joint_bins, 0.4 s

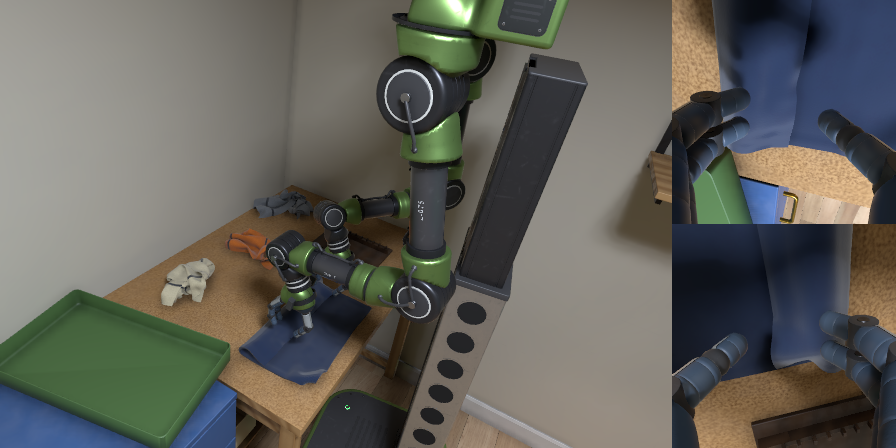R joints -42 -14 100 21 -104 51, 274 -30 88, 22 -3 -98, 97 -13 22, 51, tips 0 -35 146, 12 33 147, -12 34 147. L joints -12 -20 104 2 -112 4, 300 174 89, 21 -3 -98, -97 13 -22, 48, tips 0 33 145, 12 -32 146, -12 -32 146. Torso joints 816. Base. Camera -36 956 939, 25 -81 -52, -92 -37 13

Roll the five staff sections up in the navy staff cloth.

113 119 133 136 135 141 48 128 138 126 128 120 126 128 120 126 128 113 136 129 130 128 61 128 124 128 128 131 128 128 131 128 128 128 128 128
